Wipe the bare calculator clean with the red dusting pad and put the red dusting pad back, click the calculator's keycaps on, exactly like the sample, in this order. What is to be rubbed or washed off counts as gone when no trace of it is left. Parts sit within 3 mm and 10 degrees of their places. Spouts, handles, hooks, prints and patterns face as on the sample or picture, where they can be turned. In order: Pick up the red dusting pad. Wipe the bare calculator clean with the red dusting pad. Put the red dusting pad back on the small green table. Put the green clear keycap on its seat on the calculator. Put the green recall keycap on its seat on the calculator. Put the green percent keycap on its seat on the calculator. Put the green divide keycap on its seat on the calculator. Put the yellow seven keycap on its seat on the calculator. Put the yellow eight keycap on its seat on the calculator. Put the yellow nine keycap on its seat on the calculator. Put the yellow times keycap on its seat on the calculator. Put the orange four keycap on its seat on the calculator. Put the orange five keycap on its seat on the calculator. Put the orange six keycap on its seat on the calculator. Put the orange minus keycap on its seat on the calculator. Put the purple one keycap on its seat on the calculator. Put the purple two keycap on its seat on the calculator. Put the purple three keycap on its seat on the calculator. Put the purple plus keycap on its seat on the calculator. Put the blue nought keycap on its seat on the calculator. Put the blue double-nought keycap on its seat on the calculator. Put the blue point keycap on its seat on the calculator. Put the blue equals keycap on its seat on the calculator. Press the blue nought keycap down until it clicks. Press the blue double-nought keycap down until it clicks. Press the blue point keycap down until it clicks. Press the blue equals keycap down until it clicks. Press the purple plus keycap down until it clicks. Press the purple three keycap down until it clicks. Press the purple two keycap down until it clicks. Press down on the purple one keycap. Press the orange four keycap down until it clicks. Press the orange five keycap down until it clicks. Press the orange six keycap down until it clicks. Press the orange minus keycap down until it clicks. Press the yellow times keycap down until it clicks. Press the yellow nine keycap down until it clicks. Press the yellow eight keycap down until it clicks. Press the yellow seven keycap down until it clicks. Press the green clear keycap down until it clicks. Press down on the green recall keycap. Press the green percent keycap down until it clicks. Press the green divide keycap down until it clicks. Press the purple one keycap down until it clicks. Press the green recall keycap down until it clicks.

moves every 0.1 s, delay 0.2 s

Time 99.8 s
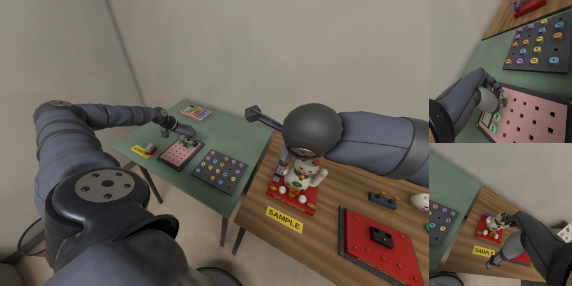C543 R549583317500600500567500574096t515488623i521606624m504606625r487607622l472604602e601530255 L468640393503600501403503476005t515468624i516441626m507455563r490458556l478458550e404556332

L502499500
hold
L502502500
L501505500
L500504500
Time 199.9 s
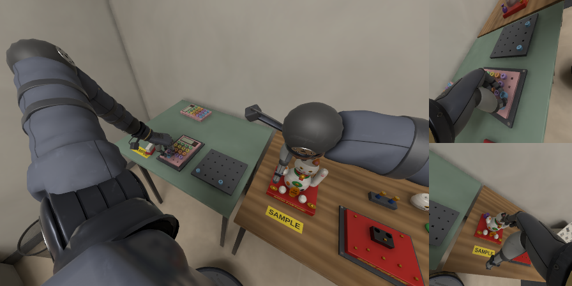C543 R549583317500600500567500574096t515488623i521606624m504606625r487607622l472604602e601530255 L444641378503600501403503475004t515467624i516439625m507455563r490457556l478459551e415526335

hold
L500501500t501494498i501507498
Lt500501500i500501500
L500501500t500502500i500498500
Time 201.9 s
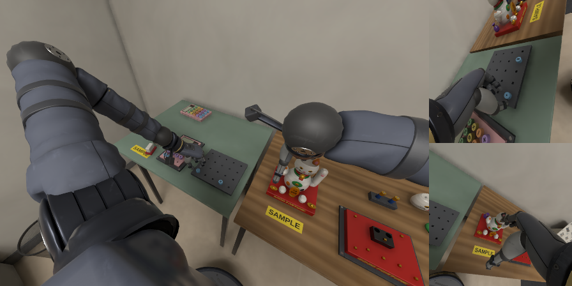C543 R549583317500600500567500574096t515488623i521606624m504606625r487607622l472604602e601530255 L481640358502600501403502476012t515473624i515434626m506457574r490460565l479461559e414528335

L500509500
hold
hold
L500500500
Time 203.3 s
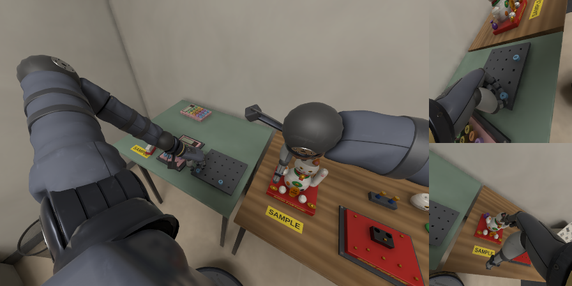C543 R549583317500600500567500574096t515488623i521606624m504606625r487607622l472604602e601530255 L482643358502600502403503475005t515469624i516441625m506457573r490460565l479461558e412533335

L500487500m500500497r500500497l501499498
L499487500m500500497l500500498
L491487504i502514495m500500497r500500497l500500498
L482488509m500500497r500500497l500500498
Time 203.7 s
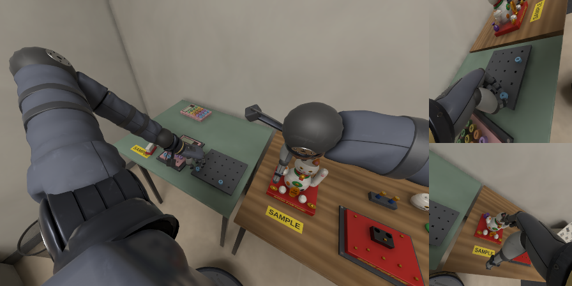C543 R549583317500600500567500574096t515488623i521606624m504606625r487607622l472604602e601530255 L481639358503600502403503475005t515468624i516441625m506456570r491460561l479460555e413527334

L472492514
L465497518m500500497r499499497l500499498
L462500519
L462501519i502513495m500500497l500499498e506494502
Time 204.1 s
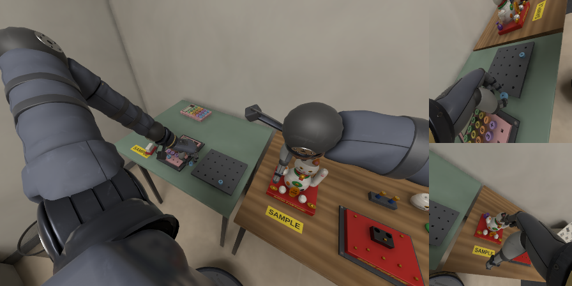C543 R549583317500600500567500574096t515488623i521606624m504606625r487607622l472604602e601530255 L470635364503600502403503475005t515469624i516441625m506456567r490460558l479460553e415520332

L464500518
L468501516m500499498r500499499l500499499
L476505511
L485508507
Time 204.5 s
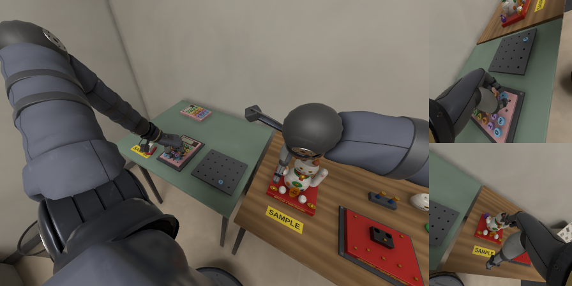C543 R549583317500600500567500574096t515488623i521606624m504606625r487607622l472604602e601530255 L454635372503600501403503475005t515469624i516441625m506456564r490459557l478459551e417519333

L492509504r500498499
L497508502
L500505500
hold
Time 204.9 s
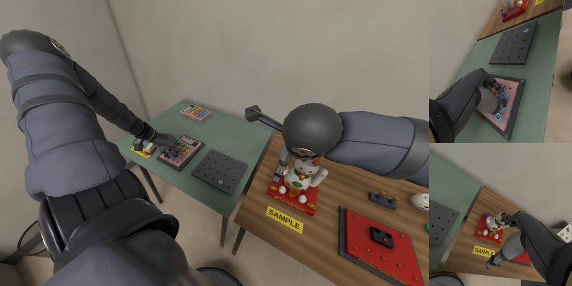C543 R549583317500600500567500574096t515488623i521606624m504606625r487607622l472604602e601530255 L449639374503600501403503475005t515469624i516441625m506455563r490457556l478458551e415523334

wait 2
L500500500
hold
L501501501
L502502502
L501504501
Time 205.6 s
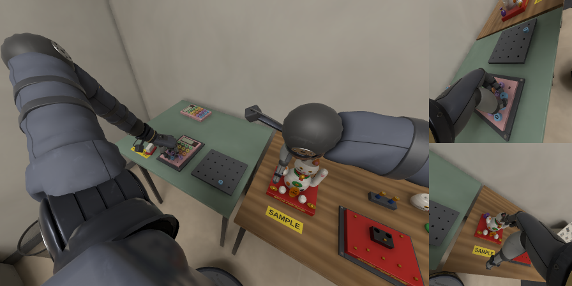C543 R549583317500600500567500574096t515488623i521606624m504606625r487607622l472604602e601530255 L449640374502600502403503475005t515469624i516441625m506455563r490457556l478458551e415524334

L500504500
L500503500
hold
hold
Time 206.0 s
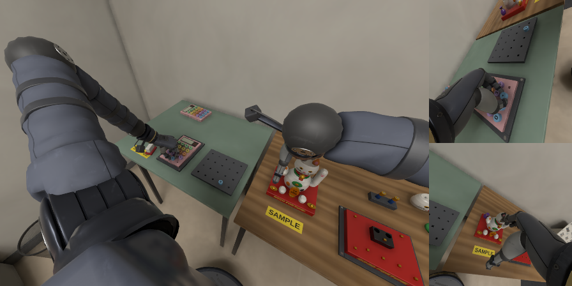C543 R549583317500600500567500574096t515488623i521606624m504606625r487607622l472604602e601530255 L450641375503600502403503475005t515469624i516441625m506455563r490457556l478458551e415525334

hold
Lt500493498i501507498
L500501500t500499500i500501500
Lt500502500i500499500
Lt500503500i500497500
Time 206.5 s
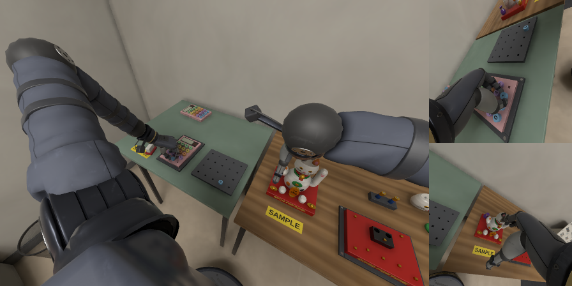C543 R549583317500600500567500574096t515488623i521606624m504606625r487607622l472604602e601530255 L450642375503600501403503475006t515469624i516440625m506455563r490457556l478458551e415526335

L500495500t500503500i500497500
L502491499500498500500
L509489495500488500500t500501500i499497500m500501503r500502502l500501502
L515490492500479500500i499497500m500502504r500501504l501503503
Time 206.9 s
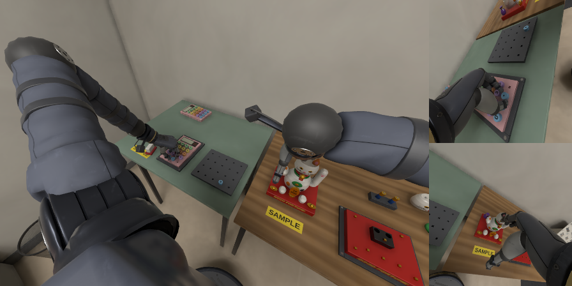C543 R549583317500600500567500574096t515488623i521606624m504606625r487607622l472604602e601530255 L450640374503600501403503474011t515472624i516437626m506455563r490457556l478458551e415524334

L515493491500481500500m500501507r500502507l501502505
L512498491500488500500r500501506l500501503
L511500493500492500500r500501503l500500502
L512500494500493500500m500500502r500500502l500500502
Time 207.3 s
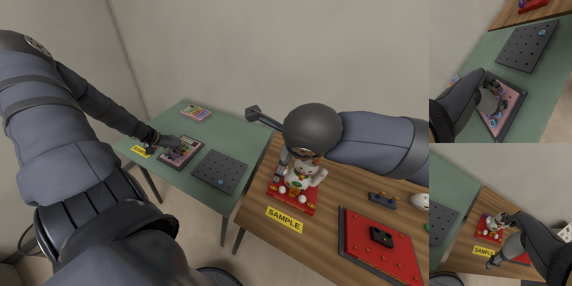C543 R549583317500600500567500574096t515488623i521606624m504606625r487607622l472604602e601530255 L456637371502600502413503450012t515473624i515434626m507457569r490459562l479461555e409522328

L511500494500493500500m500500502r500500502
L511500493500493500500m500500502
L511500492500493500500m500500502r500500502l501500502
L513500492500493500500m500500502
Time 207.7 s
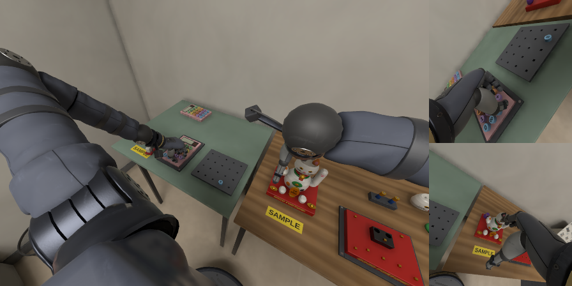C543 R549583317500600500567500574096t515488623i521606624m504606625r487607622l472604602e601530255 L461637368502600502419503441012t515473624i515434626m507457572r490459564l478461557e400529322

L517500492500492500500m500500502
L519499491500490500500l500500501
L520499491500489500500
L519499491501489500500
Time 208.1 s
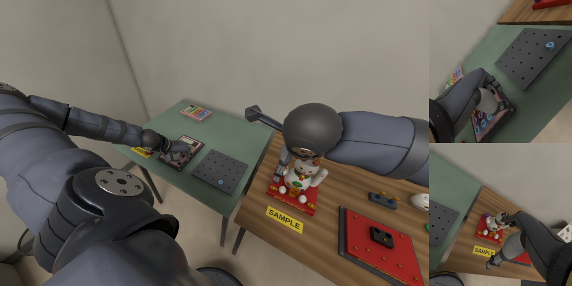C543 R549583317500600500567500574096t515488623i521606624m504606625r487607622l472604602e601530255 L468638364501600502428502431012t515473624i515434626m507457574r490459566l479461559e394541317

L521499489501488500500
L530500483500481500500
L541500477500475500500
L547500475500472500500
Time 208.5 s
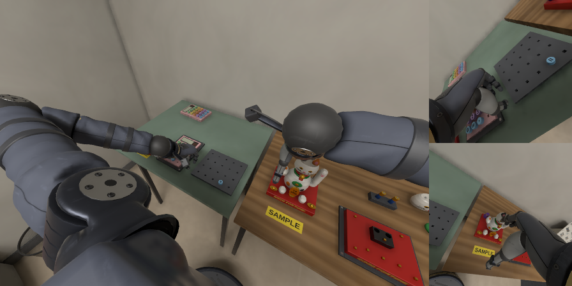C543 R549583317500600500567500574096t515488623i521606624m504606625r487607622l472604602e601530255 L478637359501600502445503417012t515473624i515434626m507457574r490459566l479461559e396549322

L547500475500471500500
L543500476500471500500e568540547
L538501478500471500500
L529504484500471501500
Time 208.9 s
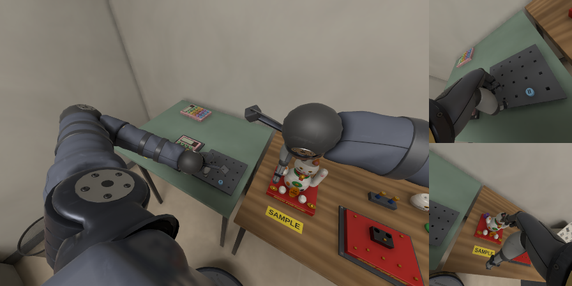C543 R549583317500600500567500574096t515488623i521606624m504606625r487607622l472604602e601530255 L498637348501600503485503401012t515473624i515434626m507457574r490459566l479461559e419566342

L519509488500473501500
L510511494500482501500
L503511498500492500500
L500510500500497500500
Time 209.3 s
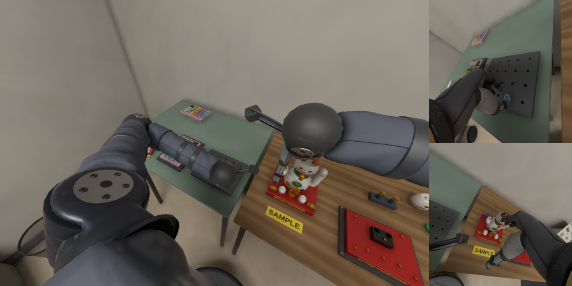C543 R549583317500600500567500574096t515488623i521606624m504606625r487607622l472604602e600530255 L507640343499600503521503402012t515473624i515434626m507457574r490459566l479461559e441579349

L499509499
L500505500
L500502500
hold
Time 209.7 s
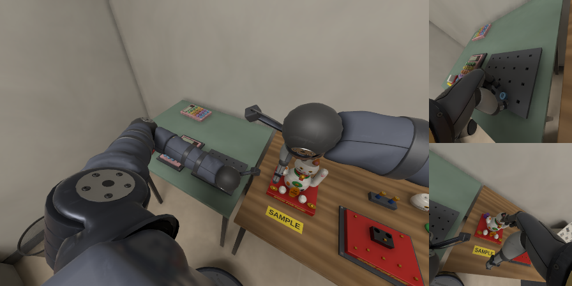C543 R549583317500600500567500574096t515488623i521606624m504606625r487607622l472604602e601530255 L507644343499600503524504403012t515473624i515434626m507457574r490459566l479461559e442581349

hold
Lt501497501i501505500
L499501499500499500500t501496500i501506500
Li501506500
Lt500494500i500506500
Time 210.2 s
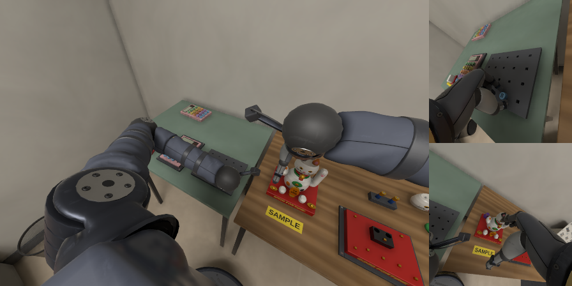C543 R549583317500600500567500574096t515488623i521606624m504606625r487607622l472604602e601530255 L507644343500600503525503403009t515472625i515437626m507457574r490459566l479461559e442581349

Li500501500
L500500500t500495500
L500497500t500495498i501508497
L500492500t501491497i502514496m500500497r500500498l500500498
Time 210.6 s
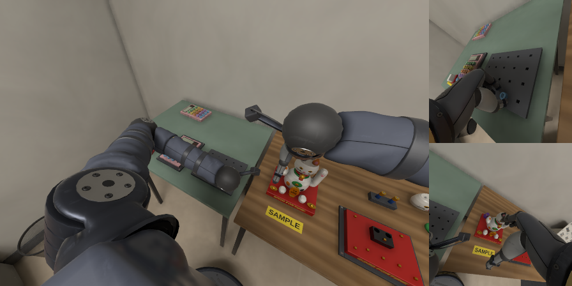C543 R549583317500600500567500574096t515488623i521606624m504606625r487607622l472604602e601530255 L507643343500600503525503403006t515468625i515438626m507457574r490459566l479461559e442581349

L500488500t501487495i503519494r500500497l501500497
L499486500500501500500i503516494m500500497
L494486503500508500500t502484495i503515495m500500497r500500497l501499497e485484501
L488488506500515500500m500500497r500500497
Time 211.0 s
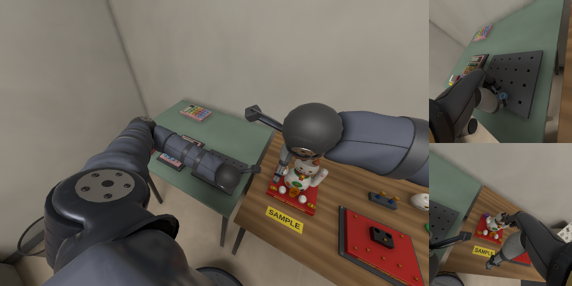C543 R549583317500600500567500574096t515488623i521606624m504606625r487607622l472604602e601530255 L507639343500600503524503403005t515469624i516442626m507457571r490459563l479461557e442579349

L482492509500518500500i502514495m500500497l500500498
L477497512500518500500m500500497r500500497l500500498
L476500513500518500500
L476500512500518500500m500500497r500499497l500499498
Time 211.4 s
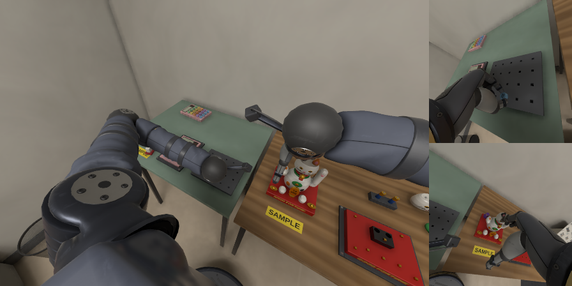C543 R549583317500600500567500574096t515488623i521606624m504606625r487607622l472604602e601530255 L500635347500600503499503400005t515469624i516441626m507457568r490459560l479460554e425569346

L476499512500519500500
L476500513500519500500m500500497r500499498l500499498
L476500513500518500500
L476500513500518500500
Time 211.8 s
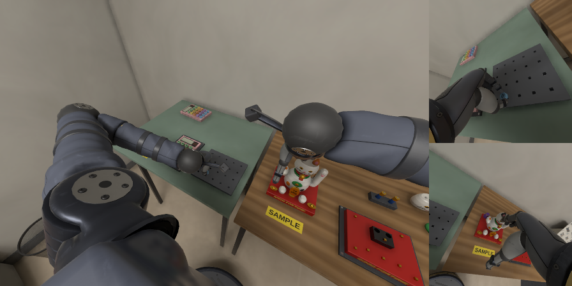C543 R549583317500600500567500574096t515488623i521606624m504606625r487607622l472604602e601530255 L489635352500600503471503404005t515469624i516441626m507456565r490459557l479459552e406559334

L476500513499518499500m500499499r499499499l500499499
L477500513499518499500
L477500512500519500500
L476500512500519500500
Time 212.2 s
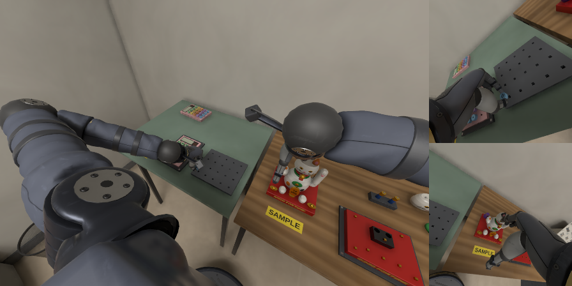C543 R549583317500600500567500574096t515488623i521606624m504606625r487607622l472604602e601530255 L478636358501600502446503416005t515469624i516441626m507456563r490458556l478458551e395549321

L476499513500518500500
L478499512500518499500
L484499509500513499500e505481501
L490499506500508500500e505487503
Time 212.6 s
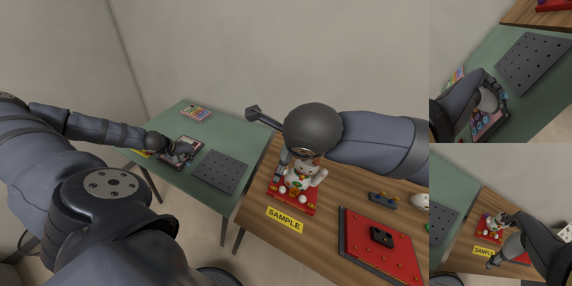C543 R549583317500600500567500574096t515488623i521606624m504606625r487607622l472604602e601530255 L468636363502600502425502434005t515469624i516441626m507456563r490458556l478458551e393539316

L493500502500507500500e508485506
L493500503500506500500e513481510
L492500506501505501500e508489506
L492500506501505501500e497503497
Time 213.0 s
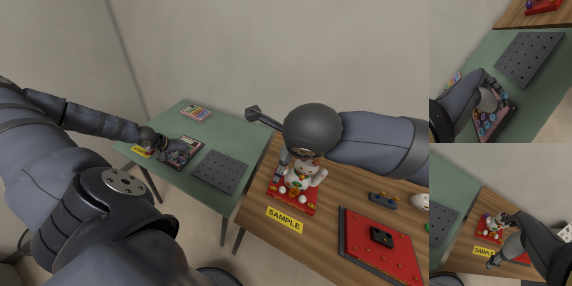C543 R549583317500600500567500574096t515488623i521606624m504606625r487607622l472604602e601530255 L464635366502600502418503443005t515469624i516441626m507456563r490458556l478458551e397532319

L492500504500507500500e487516489
L491500503499509499500t503484495r500499500e485522486
L490500505500510499500
L490500505500511500500
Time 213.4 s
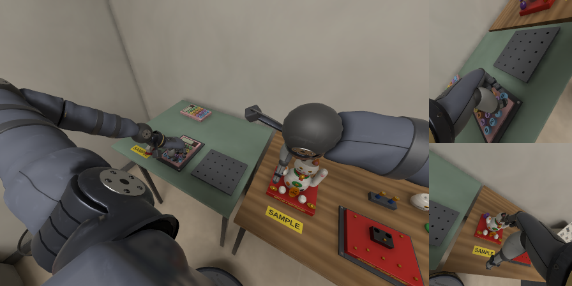C543 R549583317500600500567500574096t515488623i521606624m504606625r487607622l472604602e601530255 L460635368502600502413503451005t515469624i516441626m507456563r490457556l478458551e393537315

L491503505500514501500
L492508504500517500500
L495509503500512500500
L498508502500506500500
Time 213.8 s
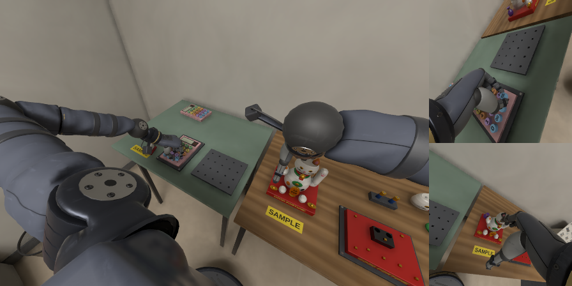C543 R549582317500600500567500574096t515488623i521606624m504606625r487607622l472604602e601530255 L455637370503600502405503470005t516469624i516441626m507456563r490457556l478458551e391544314

L499505500
L500502499
hold
hold
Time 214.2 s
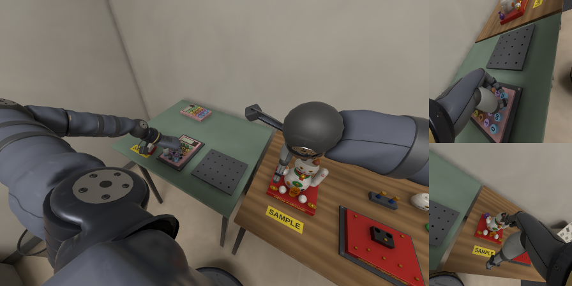C543 R549583317500600500567500574096t515488623i521606624m504606625r487607622l472604602e601530255 L455639371503600501403503476005t516469624i516441626m507456563r490457556l478458551e392546315

hold
L501500501
L502500501
L502501501
L501501501
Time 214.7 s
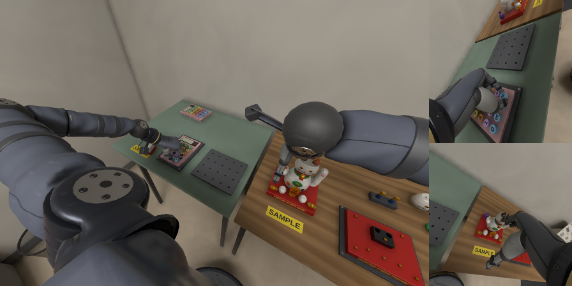C543 R549583317500600500567500574096t515488623i521606624m504606625r487607622l472604602e601530255 L455639371503600501403503476005t516469624i516441626m507456563r490457556l478458551e392546316

L500503501
L500504500
L501503500
hold
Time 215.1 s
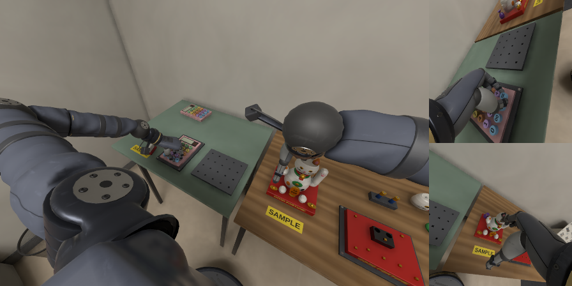C543 R549583317500600500567500574096t515488623i521606624m504606625r487607622l472604602e601530255 L456640371503600501403503476005t516469624i516441626m507456563r490457556l478458551e392547316

L500500500
hold
Lt501488497i501511497
L500501500t500496499i500504499
Lt500501500i500499500
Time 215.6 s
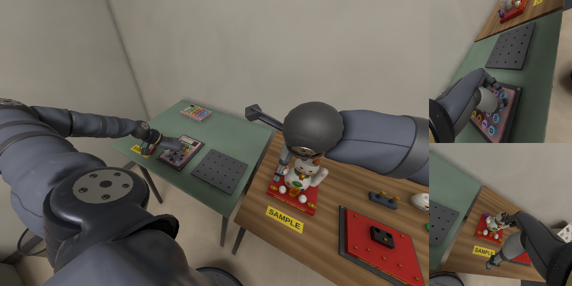C543 R549583317500600500567500574096t515488623i521606624m504606625r487607622l472604602e601530255 L456641371503600501403503475005t516469624i516441626m507456563r490457556l478458551e392547317

L501501500t500502500i500498500
L500500500t500503500i500497500
L500496500t500504500i500496500
L500490500t500504500i500494500m500499503r500502503l500502504
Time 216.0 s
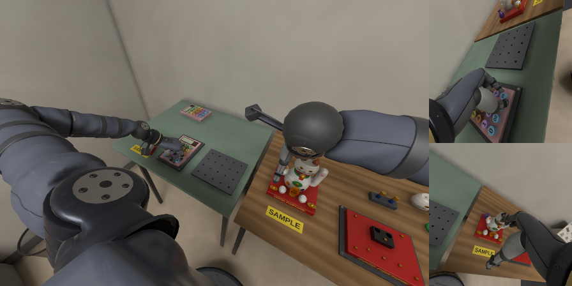C543 R549583317500600500567500574096t515488623i521606624m504606625r487607622l472604602e601530255 L456641371503600501403503475009t516471625i516439626m507455563r490457556l478458551e392547317

L497486502500498498500t499501500m500501504r500501503l500501503
L492485506500496495500t499499500m499501508r500502507l501502506
L481484517501493491500m499500506r500500504
L469485527501491488500i499500499m500500503r500500504l500500503
